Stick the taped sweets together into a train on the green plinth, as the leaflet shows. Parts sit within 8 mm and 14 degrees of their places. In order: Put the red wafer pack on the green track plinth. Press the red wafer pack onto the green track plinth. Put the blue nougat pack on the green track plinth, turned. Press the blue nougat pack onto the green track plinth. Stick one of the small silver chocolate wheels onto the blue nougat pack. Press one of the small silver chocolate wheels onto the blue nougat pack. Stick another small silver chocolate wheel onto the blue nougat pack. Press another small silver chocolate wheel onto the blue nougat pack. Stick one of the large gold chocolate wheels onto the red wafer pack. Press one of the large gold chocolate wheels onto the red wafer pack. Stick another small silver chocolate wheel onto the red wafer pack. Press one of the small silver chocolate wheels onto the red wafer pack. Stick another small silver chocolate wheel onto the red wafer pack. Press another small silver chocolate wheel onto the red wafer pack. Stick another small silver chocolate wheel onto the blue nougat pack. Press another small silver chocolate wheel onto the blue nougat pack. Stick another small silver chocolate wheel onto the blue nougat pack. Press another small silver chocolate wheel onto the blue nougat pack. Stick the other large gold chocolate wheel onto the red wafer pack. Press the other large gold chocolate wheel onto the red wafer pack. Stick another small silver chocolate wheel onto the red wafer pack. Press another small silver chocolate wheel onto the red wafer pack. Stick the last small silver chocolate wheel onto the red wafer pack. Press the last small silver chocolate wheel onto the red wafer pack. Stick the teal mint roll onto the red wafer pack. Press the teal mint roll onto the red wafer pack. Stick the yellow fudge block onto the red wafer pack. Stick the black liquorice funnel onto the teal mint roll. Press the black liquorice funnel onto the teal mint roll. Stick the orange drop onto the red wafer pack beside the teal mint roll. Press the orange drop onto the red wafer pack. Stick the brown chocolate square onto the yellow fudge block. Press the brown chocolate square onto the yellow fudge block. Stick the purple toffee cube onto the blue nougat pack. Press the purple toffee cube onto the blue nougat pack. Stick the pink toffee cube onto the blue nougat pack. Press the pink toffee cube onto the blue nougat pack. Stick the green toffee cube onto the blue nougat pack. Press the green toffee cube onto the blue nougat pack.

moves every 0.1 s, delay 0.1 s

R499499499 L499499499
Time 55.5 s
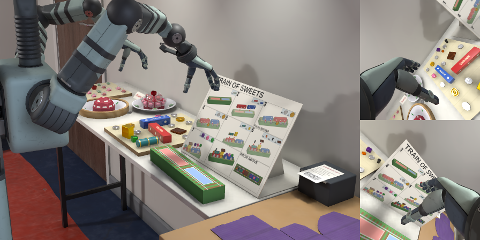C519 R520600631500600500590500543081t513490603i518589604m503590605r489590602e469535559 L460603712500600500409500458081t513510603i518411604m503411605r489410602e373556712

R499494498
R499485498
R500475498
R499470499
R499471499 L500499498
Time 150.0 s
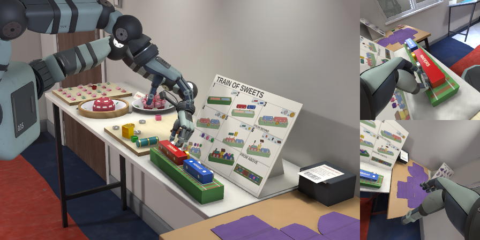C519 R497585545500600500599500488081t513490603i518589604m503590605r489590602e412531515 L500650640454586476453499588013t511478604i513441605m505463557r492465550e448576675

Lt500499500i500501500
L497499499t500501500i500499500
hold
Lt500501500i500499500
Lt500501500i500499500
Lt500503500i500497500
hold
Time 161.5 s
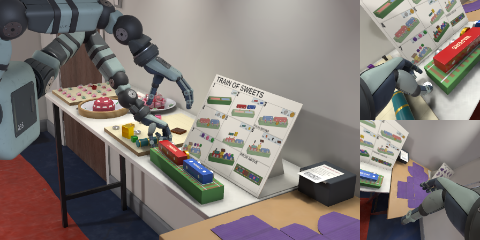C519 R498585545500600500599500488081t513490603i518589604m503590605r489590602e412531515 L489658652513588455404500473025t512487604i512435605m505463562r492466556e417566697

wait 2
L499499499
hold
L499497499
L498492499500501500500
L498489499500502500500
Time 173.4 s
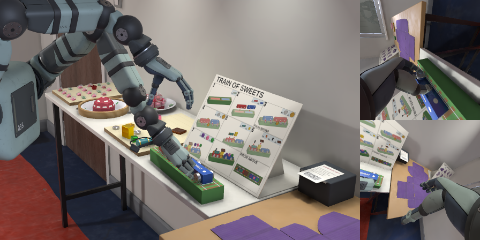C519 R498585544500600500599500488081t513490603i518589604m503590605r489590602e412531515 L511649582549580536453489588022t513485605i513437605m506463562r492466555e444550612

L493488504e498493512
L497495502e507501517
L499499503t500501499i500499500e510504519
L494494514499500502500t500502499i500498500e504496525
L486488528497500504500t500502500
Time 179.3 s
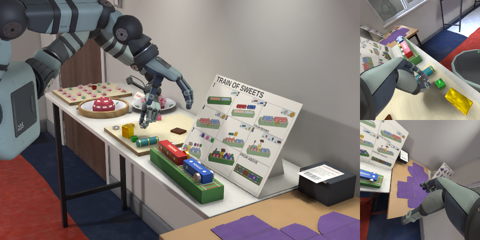C519 R497585545500600500599500488081t513490603i518589604m503590605r489590602e412531515 L473646673468593485456500590014t513479604i513442605m506463557r492465550e422559691

L516487447508499482500
L516489447508500482500
L516491447508500483500
L517494446509499483500
L517496447509499482500t500495499e517488475
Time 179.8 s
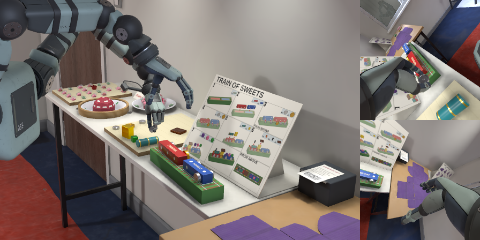C519 R497585545500600500599500488081t513490603i518589604m503590605r489590602e412531515 L482640647498600499456500590014t513479604i513442605m506463557r492465550e421546682

L516499447508499482500t501494499i501505499
L517501447508499482500t501493499m500500499r500500499
L517504447508499482500i501506499
L517506447509500482500m500500498r500500498
L517508447509500483500
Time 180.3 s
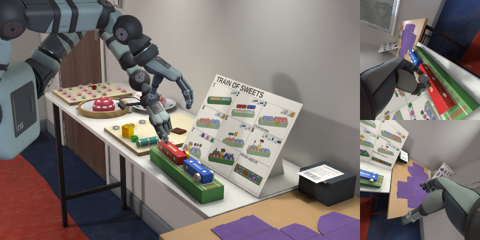C519 R497585545500600500599500488081t513490603i518589604m503590605r489590602e412531515 L493640621529594516454500589013t513478604i513442605m506463556r492465550e432541664

L517509448508500483500t500495499i500506499
L516510453506500486500t500494499
L514511461504500490500i500507499
L511511474t500496499i500505499
L507510486501500498500i501504499m500500501r500500501
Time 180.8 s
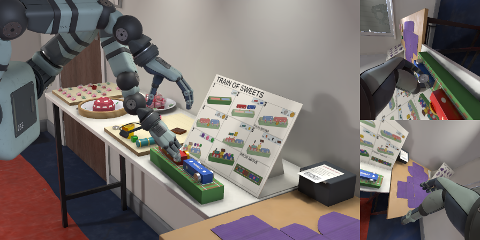C519 R497585544500600500599500488081t513490603i518589604m503590605r489590602e412531515 L503644596552581527453500588013t513478605i512442605m506463555r492465548e444544634

L504507495m500500502r500500502
L502503499500500499500
L500501500t500496499
hold
hold
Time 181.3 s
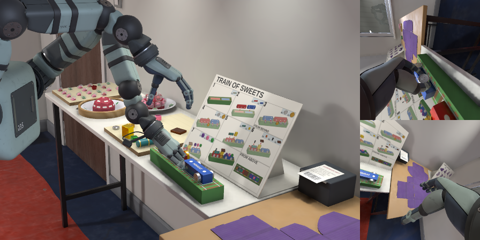C519 R497585544500600500599500488081t513490603i518589604m503590605r489590602e412531515 L505648592553580528453500588013t513479604i513442605m506463556r492465550e447547629

hold
hold
hold
L499499502
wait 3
L502502501
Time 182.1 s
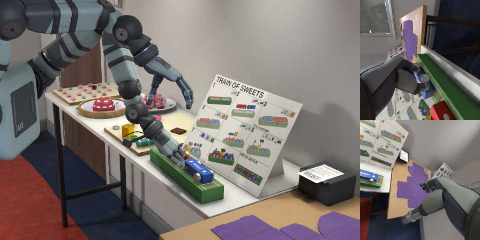C519 R497585544500600500599500488081t513490603i518589604m503590605r489590602e412531515 L505648593553580528453500588014t513479604i513442605m506463556r492465550e447547630

L504504502
L504504503
L504502503
L503502502
L502502502
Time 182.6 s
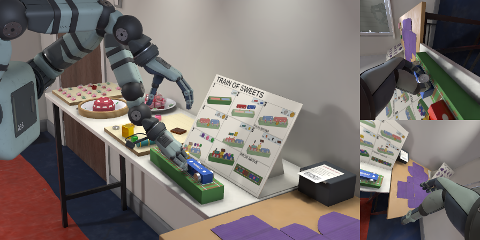C519 R498585544500600500599500488081t513490603i518589604m503590605r489590602e412531515 L508649594553580528453500588014t513479604i513442605m506463556r492465550e448549630

L501502502
L502501502t500497500i500503500
Lt500499500i500501500
Lt500501500i500499500
L500499500
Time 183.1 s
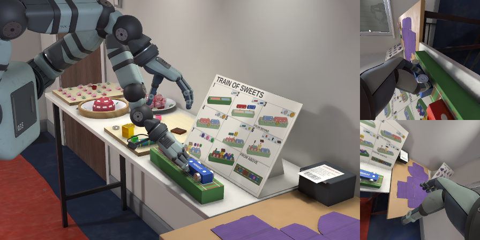C519 R497585544500600500599500488081t513490603i518589604m503590605r489590602e412531515 L509650594553580528453500588015t513479604i513441605m506463556r492465550e449550631

Lt500501500i500499500
Lt500502500i500498500
Lt500504500i500496500
Li500495500
L498499500t500504500
L492500497t499503500i499497500
L487500495m500500501
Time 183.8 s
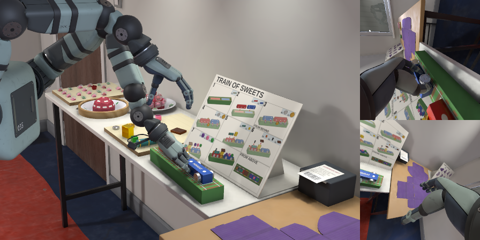C519 R497585544500600500599500488081t513490603i518589604m503590605r489590602e412531515 L509650594553580528453500588020t514483604i513437605m506463556r492465550e449550631

L486499499502500501500t499500500i500501500m500500503r500501503
L488498505504500502500m500500504r500501504
L491498510506500503500m500500504r500501504
L494499512506500503500
L500499511504500502500m500500502
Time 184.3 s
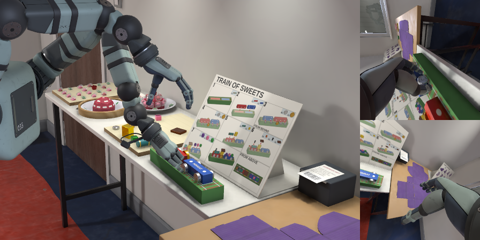C519 R497585544500600500599500488081t513490603i518589604m503590605r489590602e412531515 L503650595551580532453494588022t513484604i513437605m506463560r492466554e447547629

L505499508502500501500r500500501e502502506
L505499504e503503505
L502500502e502503502
L501500502501499500500i499499500e501502500
hold
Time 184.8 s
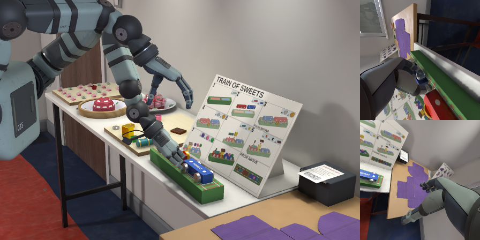C519 R497585544500600500599500488081t513490603i518589604m503590605r489590602e412531515 L504650598550579535454490588021t513484604i513438605m506463562r492466555e446547630

hold
L498498500i499499501
L494496499
L490490500
L488483506499500500500t500502500i500499500
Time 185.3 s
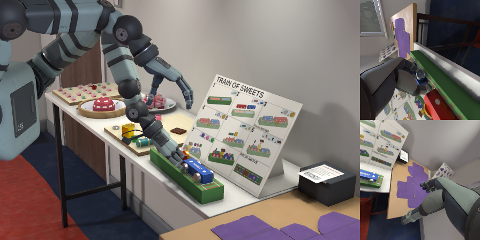C519 R498585544500600500599500488081t513490603i518589604m503590605r489590602e412531515 L503650598549579536453489588022t513484604i512436606m506463562r492466555e446546630

L485481519498500503500t500505500i500496499
L483483532497499505500t500506500i500495499
L482485544495499509500
L481487550492499513500
L481489553491499515500
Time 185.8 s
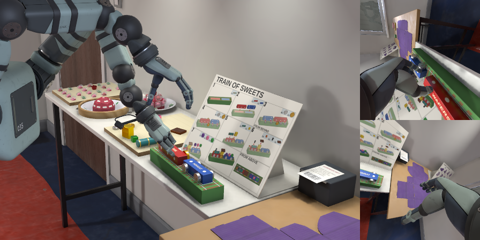C519 R497585544500600500599500488081t513490603i518589604m503590605r489590602e412531515 L495642610543584533453490588029t513489604i512432605m506463562r492466555e437538645

L481490553491499515500
L481492553491499515500
L481493553490499515500
L481496553491499515500
L481498554491499515500
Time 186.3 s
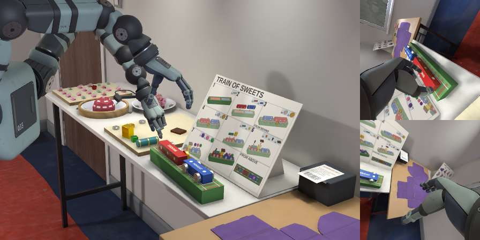C519 R497585545500600500599500488081t513490603i518589604m503590605r489590602e412531515 L485638637519597517455493589030t513490604i512431605m506463562r492466555e421540675

L481500554491499516500
L481501553491499516500
L481503553492500516500
L481505553492500515500
L481507552492500515500
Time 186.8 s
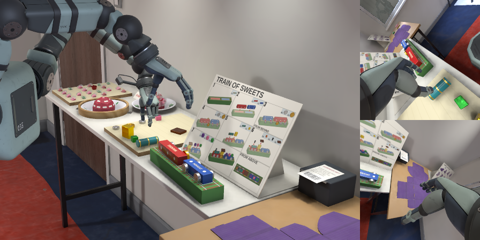C519 R497585545500600500599500488081t513490603i518589604m503590605r489590602e412531515 L474639665491600500455496589030t513490604i512431605m506463562r492466555e413547687

L481509551491500516500
L482510551491500516500
L482512551491501516500
L482514550492501515500
L483515548492501514500
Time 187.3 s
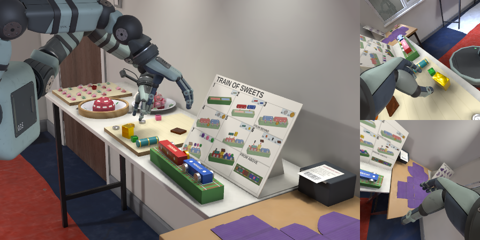C519 R497585545500600500599500488081t513490603i518589604m503590605r489590602e412531515 L464644692464592484456499590030t513490604i512431605m506463562r492466555e418561694

L485515542494501511500
L486516536496501508500
L489514525498500504500
L492512515499500502500
L496508506
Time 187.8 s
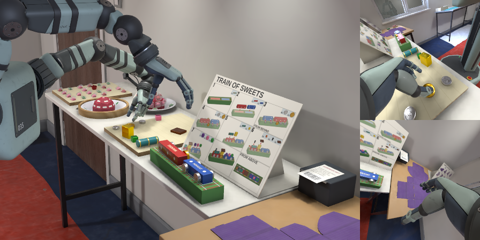C519 R498585545500600500599500488081t513490603i518589604m503590605r489590602e412531515 L456653712449582475457500590030t513490604i512431605m506463562r492466555e424584699

L497504502
hold
hold
L499499498
hold
hold
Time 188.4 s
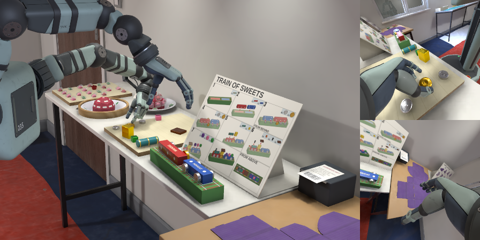C519 R497585545500600500599500488081t513490603i518589604m503590605r489590602e412531515 L455655715448582475457500590030t513490604i512431605m506463562r492466555e425588699

hold
hold
hold
L497498497
hold
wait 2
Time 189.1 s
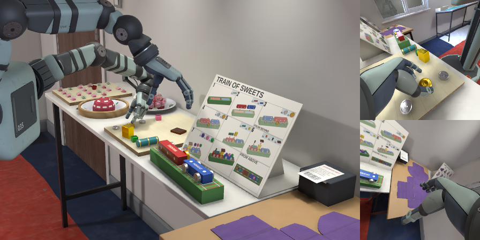C519 R497585545500600500599500488081t513490603i518589604m503590605r489590602e412531515 L455655714448582475457500590030t513490604i512431605m506463562r492466555e425587699

L498503499
L498507499t500497500i500502500
L498511499t500494500i500505500
L498512499t500494500i500505500
L498509499t500495500i500505500
L498505498t500496500i500504500
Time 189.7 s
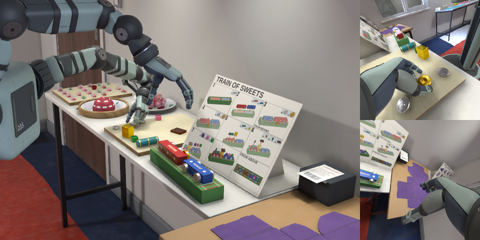C519 R497585545500600500599500488081t513490603i518589604m503590605r489590602e412531515 L455659714448582475457500590024t513486605i512435605m506463562r492466555e426591699

L499502498t500496500i500504500
Lt500501500i500501500
Lt500496499i501503500
Lt500493498i501506499m500500497r500500498
hold
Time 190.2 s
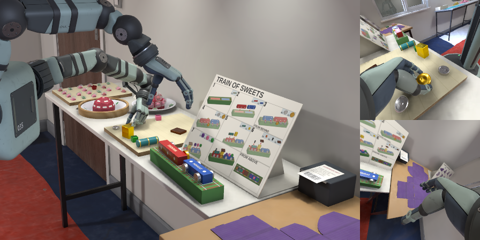C519 R497585545500600500599500488081t513490603i518589604m503590605r489590602e412531515 L455661714448582475457500590021t513484605i513438605m506463562r492466555e426593699

L498498498t499493499i500506499r500500497
L499489495m500500497
L501479491501500500500t500495500r500500498e499474498
L504476483502500497500t500497500i500503500m500500497r500500498
L506478477503499495500r500499498
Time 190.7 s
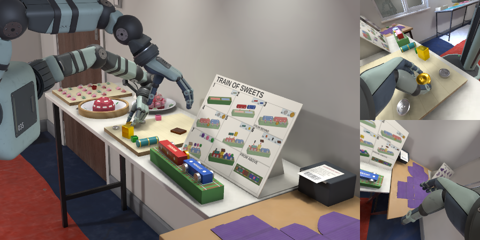C519 R498585545500600500599500488081t513490603i518589604m503590605r489590602e412531515 L456657713448582475457500590019t512483604i512439605m506463558r492466552e425587699

L507480471504499493500
L509480465505500490500m500500501
L511480459506500486500t501495499i501505499
L512480453507499484500
L513481449508499483500
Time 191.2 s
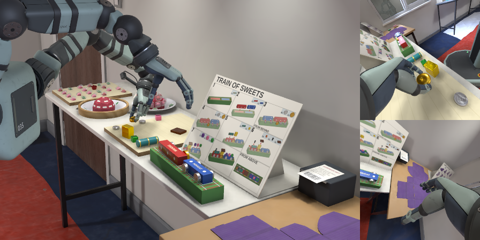C519 R498585545500600500599500488081t513490603i518589604m503590605r489590602e412531515 L461648697462591482457500590020t512483604i512438605m506463557r492465550e419565696

L515483447508500482500
L516486447508500482500e493468481
L516489446508500482500i500505499e504466472
L516491445508500483500t500494499i500506499m500500499e511467465
L516494444508500482500t500493499i500507499e517471460
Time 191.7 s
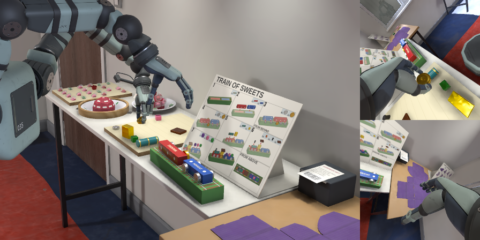C519 R497585545500600500599500488081t513490603i518589604m503590605r489590602e412531515 L471640671492600497456499590019t513483604i513439605m506463557r492465550e412547687

L516496445508500482500i501507499m500500498r500499499e522475455
L516498445508500482500e521482459
L516501445508500482500r500499498e520490466
L516504445508500482500
L516506446508499482500
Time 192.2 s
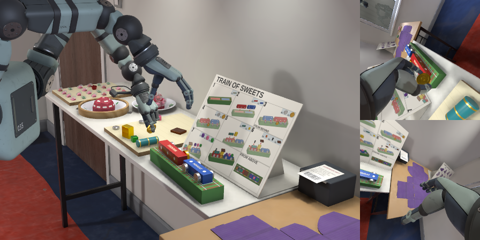C519 R497585545500600500599500488081t513490603i518589604m503590605r489590602e412531515 L481639643523597512456499590019t513483604i512439605m506463555r492464549e421535666

L517508446508499482500m500499499
L517509447508500483500t501493499
L516510452507500486500
L515511459505500489500
L512511472t500495499i500505499
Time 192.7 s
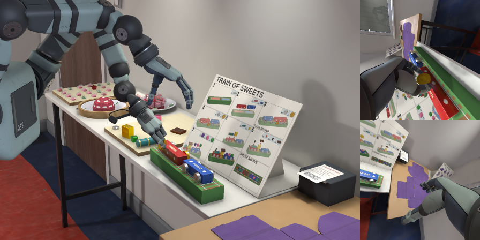C519 R498585544500600500599500488081t513490603i518589604m503590605r489590602e412531515 L491642617549584526455499589019t513483604i512439605m506462554r492464548e435536642

L508511484500500497500t500496500m500501501r500501501
L504507493i501504500m500501502r500501502
L502503498
L500500499m500500502
L499500500
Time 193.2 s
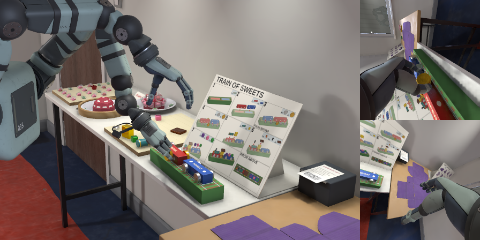C519 R497585545500600500599500488081t513490603i518589604m503590605r489590602e412531515 L495647608554580527455500589020t513483605i513438605m506463556r492465550e441541632

hold
hold
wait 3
L500500501
hold
hold
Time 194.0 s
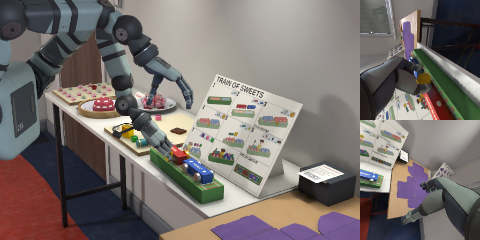C519 R497585544500600500599500488081t513490603i518589604m503590605r489590602e412531515 L495647608554580527455500589020t513483605i513438606m506463557r492465550e441541632

hold
L502500501
L504502502501501500500
L505503503
L505502502
L503502502
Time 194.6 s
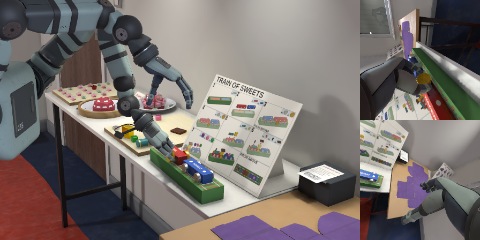C519 R497585544500600500599500488081t513490603i518589604m503590605r489590602e412531515 L497648609554580527456499590020t513483605i513438606m506463557r492465550e442542633

L501502501
L501502501
L501501500t501497499i500504499
L501500501t500499500i500501500
L501500501t500501500i500499500
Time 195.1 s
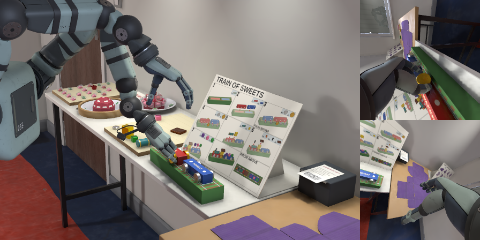C519 R497585544500600500599500488081t513490603i518589604m503590605r489590602e412531515 L498650610554580527455499590020t513483605i513439605m506463557r492465550e444543633

hold
Lt500501500i500499500
Li500499500
Lt499504500i500497500
Lt499506500i500495500m500500502r500500502
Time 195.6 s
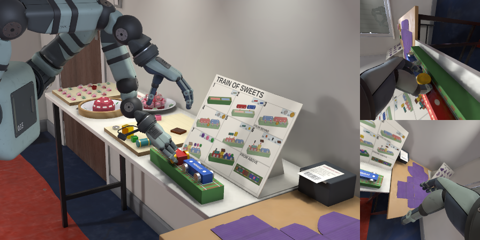C519 R497585544500600500599500488081t513490603i518589604m503590605r489590602e412531515 L499650610554580527455499589022t514484605i513437606m506463557r492465550e444544634

L498499499t499506500i500496500m500500503r500501503
L492499497i500498500m500500504r500501504
L487499495t500501500r500501503
L486499500502500501500t500499500m500500502r500500502
L488499506504500502500
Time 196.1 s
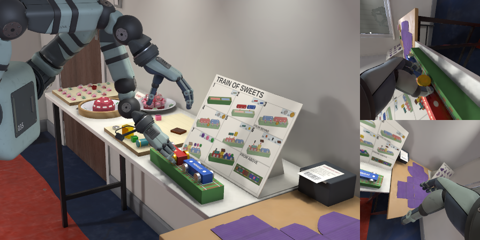C519 R498585545500600500599500488081t513490603i518589604m503590605r489590602e412531515 L497650609554580527455499590030t513490605i513433606m506463561r492466554e443543633

L491498512506500502500r500500501
L494498515506500503500t500499500
L499499513504500502500
L503500509502500501500
L504499504
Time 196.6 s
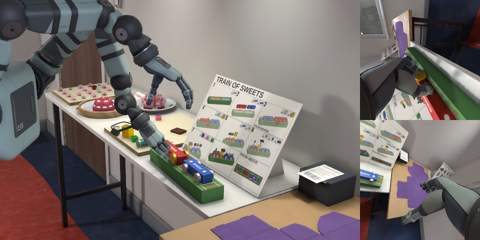C519 R497585544500600500599500488081t513490603i518589604m503590605r489590602e412531515 L493649614551579534456490589029t513489605i513433606m506463562r492466555e440540632

L503499501
hold
hold
Li499500500
hold
L500499501i498499500
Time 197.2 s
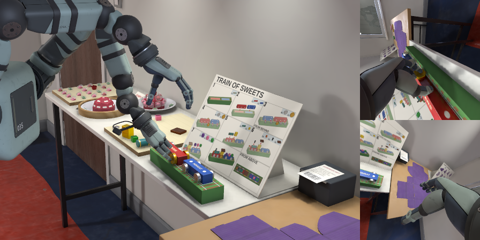C519 R497585544500600500599500488081t513490603i518589604m503590605r489590602e412531515 L494649615550579534456489589028t513489605i514433606m506463562r492466555e441540633

L497498499
L493495498
L489489500i499500499
L487483506500500501500t500498500i501502500
L484480519498499504500t500496500i501504500
L480481530496499507500t500495499i501505500m500500498r500500498
